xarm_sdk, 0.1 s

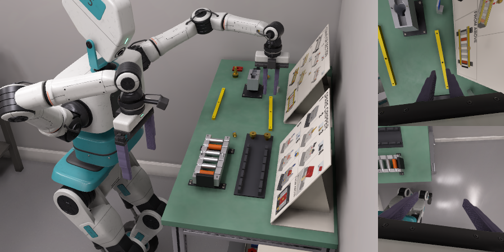R 381 -337 1145, 0 0 -100, 0 -100 0, 128. L 544 433 968, 0 -1 -100, 98 22 0, 28. Base. Camera 948 -1203 1956, -35 74 -57, 92 40 -5
right.set_servo_cartesian([380.9, -336.8, 1145.2, -179.9, 0.0, 0.0])
right.set_gripper_position(850)
left.set_servo_cartesian([543.8, 433.0, 967.7, -179.8, 0.5, 102.7])
left.set_gripper_position(187)
base.move(0.0, 0.0, 0.0)

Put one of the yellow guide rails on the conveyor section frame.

right.set_servo_cartesian([380.9, -336.5, 1145.3, -180.0, 0.0, 0.0])
left.set_servo_cartesian([549.4, 443.9, 930.0, -180.1, -0.2, 104.9])
